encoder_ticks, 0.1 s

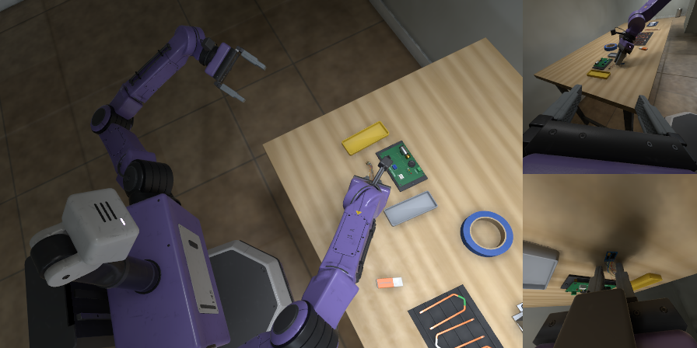R joints 123 -5 41 75 136 31 -8, 611 96 18, 36 41 -84, -75 66 0, 22. L joints 123 121 75 109 -13 -86 121, 397 446 162, 58 -75 -31, -81 -49 -33, 94. Torso joints 590. Camera 376 -191 1025, -4 39 -92, 94 -31 -17
3442,1993,2509,2898,3592,2399,1956,22,3443,3428,2899,3290,1901,1070,3424,94,590

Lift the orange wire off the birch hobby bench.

3440,1992,2509,2897,3592,2399,1956,0,3443,3427,2898,3289,1901,1070,3424,94,590
